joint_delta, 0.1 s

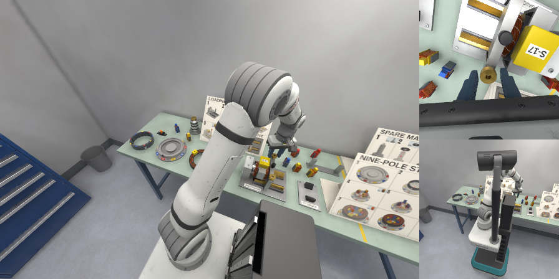R joints 119 27 102 0 51 -53, -194 -461 140, 0 0 -100, 91 41 -1, 37. Torso joints 506. Base. Head -69 44. Camera -48 73 691, 25 -67 -70, -94 -35 0

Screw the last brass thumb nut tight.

R501500499503501193500 B500500500
